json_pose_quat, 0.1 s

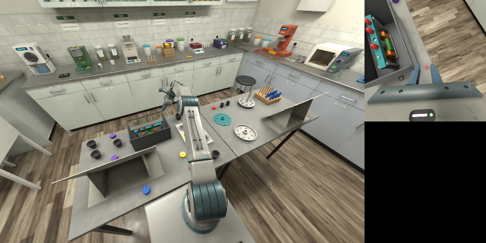R 781 -77 984, 15 48 -86, 95 -32 -1, 27. Base. Camera -3 115 1623, 64 -30 -71, -42 -91 0
{"arm": {"position": [0.781, -0.077, 0.984], "rotation": [0.157, -0.783, -0.563, -0.211], "gripper": 0.027}, "base": [0.000, 0.000, 0.000]}

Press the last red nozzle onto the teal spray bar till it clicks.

{"arm": {"position": [0.784, -0.076, 0.937], "rotation": [0.159, -0.789, -0.552, -0.220]}}
